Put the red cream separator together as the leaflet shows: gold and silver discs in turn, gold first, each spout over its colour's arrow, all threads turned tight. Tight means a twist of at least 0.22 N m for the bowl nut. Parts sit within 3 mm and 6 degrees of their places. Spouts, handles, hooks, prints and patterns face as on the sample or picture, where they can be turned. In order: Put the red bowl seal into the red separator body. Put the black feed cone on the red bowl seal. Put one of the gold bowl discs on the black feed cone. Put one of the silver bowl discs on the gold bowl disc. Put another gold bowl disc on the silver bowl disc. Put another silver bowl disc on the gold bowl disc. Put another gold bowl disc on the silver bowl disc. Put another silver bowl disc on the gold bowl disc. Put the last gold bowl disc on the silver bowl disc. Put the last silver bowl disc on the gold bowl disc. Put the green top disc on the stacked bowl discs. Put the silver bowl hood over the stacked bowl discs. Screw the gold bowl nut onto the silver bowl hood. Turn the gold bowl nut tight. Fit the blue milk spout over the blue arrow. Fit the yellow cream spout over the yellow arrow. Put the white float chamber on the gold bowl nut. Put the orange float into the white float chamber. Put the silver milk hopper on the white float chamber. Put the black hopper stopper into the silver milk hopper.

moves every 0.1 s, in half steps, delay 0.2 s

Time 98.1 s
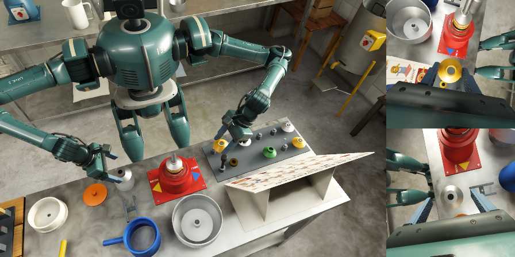C554 R431703356547587517535499406092e339634372 L518683368453587483466500594054e579649439

L406464470
L406468470
L411474471
L419482474
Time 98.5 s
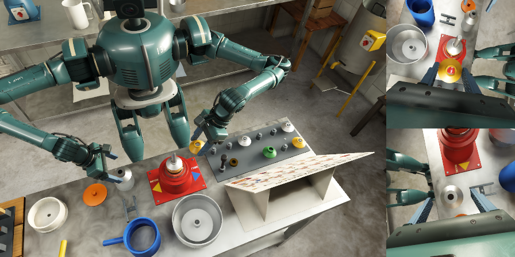C554 R431703356547587517535499406092e339633372 L499676362454587483466500594054e574646425

L444498484
L470510491
L489510498
hold
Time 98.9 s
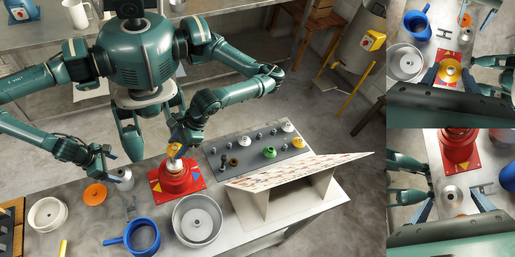C554 R431703356547587517535499406092e339633372 L481673357454587483466499594054e564645410

hold
hold
L502510501
L502520501498500499500
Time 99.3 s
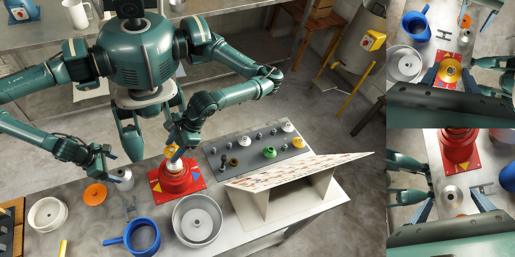C554 R431703356547587517535499406092e339633372 L480674356453587483466500594054e564645410

L502528501
L499536502
L500548500
L502560501
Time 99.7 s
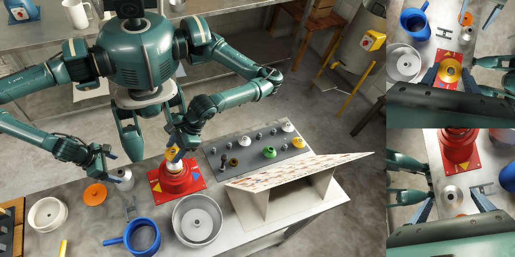C554 R431703356547587517535499406092e339633372 L481679356454587483465500594054e564647411

L498560499e503520507
L500542500e503514507
L500526500
L500518500
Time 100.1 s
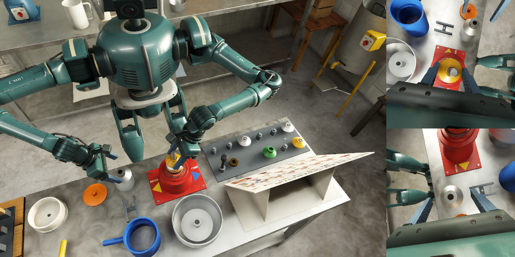C554 R431703356547587517535499406092e339634372 L481691357453587483465500594054e565653413

L500510500
hold
hold
L500504500500500500516
hold
